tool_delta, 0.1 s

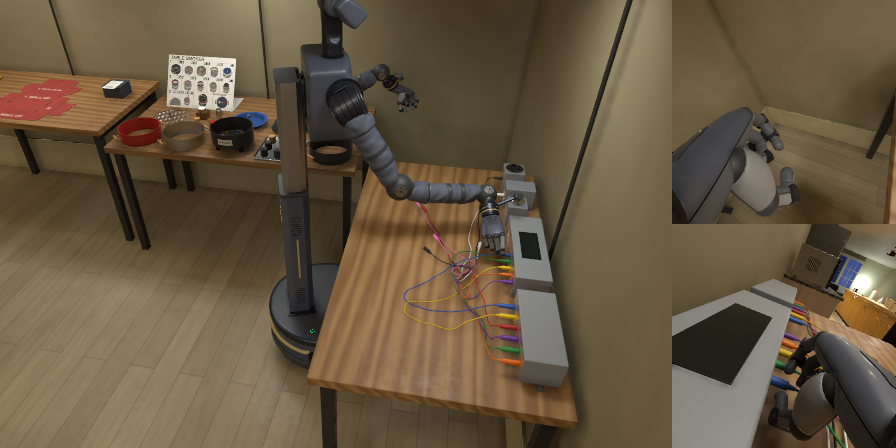R 553 1144 1341, 24 87 -43, -24 -37 -90, 12, tips 17 28 107, 17 66 108, 6 44 67, -10 41 59, -22 41 53. L 319 1008 2174, 18 94 -29, -84 0 -55, 12, tips 17 -27 107, 17 -66 108, 6 -44 74, -10 -40 66, -21 -39 60. Base. Camera 2032, -1 60 80, 100 1 0

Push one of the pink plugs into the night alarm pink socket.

R492497472505504491501t500500500i500501500m500500506r500499503l501499503 L500500500500500500499i500500500m500500500r500500500l500500500 B500500500
